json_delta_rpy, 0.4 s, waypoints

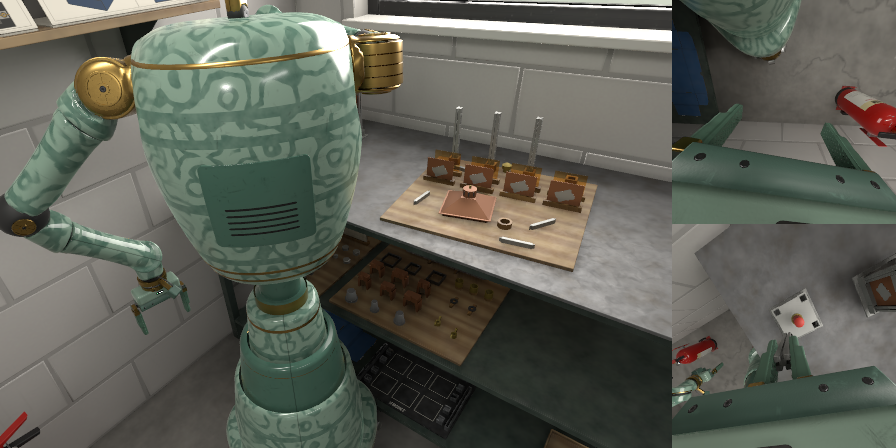R 539 -30 1098, 17 9 -98, 48 -88 0, 16. L 131 324 646, 0 1 -100, -56 83 1, 110. Base. Camera -825 -50 1497, 84 -9 -54, -14 -99 -6

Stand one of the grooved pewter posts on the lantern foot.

{"right": {"position": {"x": 24.8, "y": 41.3, "z": -39.1}, "rotation": {"roll": 1.7, "pitch": -3.6, "yaw": 14.3}, "grip": 0.00}, "left": {"position": {"x": 0.4, "y": 0.1, "z": -0.3}, "rotation": {"roll": 0.0, "pitch": -0.1, "yaw": -0.5}}, "base": {"forward": 0.1, "left": -0.1, "turn_left": 0.0}}
